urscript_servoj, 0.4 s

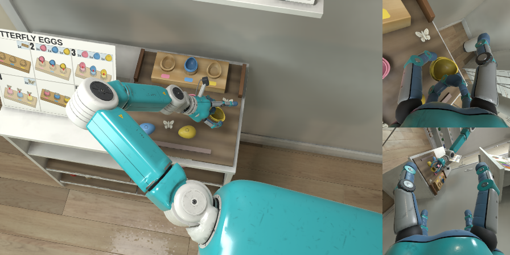R joints 46 48 -3 101 124 -84 27, 425 -189 382, -9 95 -29, 90 20 38, 126, tips 0 -73 123, 72 0 123, 0 72 123, -72 0 123. L joints 94 84 -127 118 -10 12 -95, 419 273 95, 30 -64 -70, 31 -63 71, 45, tips 0 76 123, 32 0 125, 0 17 79, -32 0 125. Torso joints 440. Base. Camera -126 234 1221, 39 9 -92, 26 -97 1
servoj([0.8097, 0.8456, -0.0516, 1.7656, 2.1662, -1.4737, 0.4786]) # right
rq_move(0) # right
set_thumb([0.000, -0.073, 0.123]) # right
set_index([0.072, 0.000, 0.123]) # right
set_middle([0.000, 0.072, 0.123]) # right
set_ring([-0.072, 0.000, 0.123]) # right
servoj([1.6429, 1.4577, -2.2223, 2.0561, -0.1694, 0.2071, -1.6625]) # left
rq_move(163) # left
set_thumb([0.000, 0.076, 0.123]) # left
set_index([0.032, 0.000, 0.125]) # left
set_middle([0.000, 0.017, 0.079]) # left
set_ring([-0.032, 0.000, 0.125]) # left
set_torso([0.440])
set_base([0.000, 0.000, 0.0000])

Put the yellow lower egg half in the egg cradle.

servoj([1.6962, 1.3986, -2.2579, 2.1633, 0.0155, -0.2959, -1.4201]) # left
set_index([0.024, 0.000, 0.123]) # left
set_ring([-0.022, 0.000, 0.123]) # left
